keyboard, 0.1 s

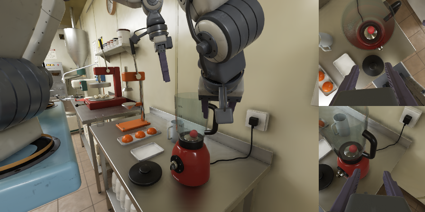R 153 126 371, 26 71 66, 93 0 -36, 44. L 24 33 536, 17 98 1, 7 0 -100, 50. Camera 1357, -1 25 97, 100 2 0

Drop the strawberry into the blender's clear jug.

-
